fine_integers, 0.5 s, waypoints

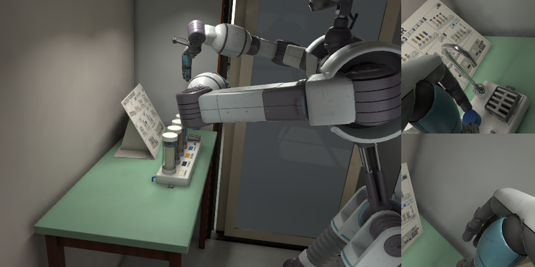R 662 -624 344, 0 0 -100, 31 -95 0, 32, tips 21 32 153, 30 84 155, 5 84 154. L 581 -474 147, 2 -1 -100, -88 48 -2, 10, tips 22 -37 153, 23 -79 155, 9 -56 79. Base. Camera 315 1028 663, 15 -93 -34, -98 -18 6
66232,-62410,34434,31011,4977,27,3178,2126,3191,15347,2953,8395,15461,533,8423,15422,58088,-47412,14668,-15922,26900,-246,987,2180,-3682,15259,2330,-7860,15465,874,-5558,7867,0,0,0

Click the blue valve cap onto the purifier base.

66223,-62403,34427,31016,4979,31,3205,2148,3135,15353,2948,8437,15394,536,8429,15418,57745,-47573,7815,-16119,26788,-329,0,2517,-5805,14650,2649,-5777,14812,873,-5592,7880,-1,1,3
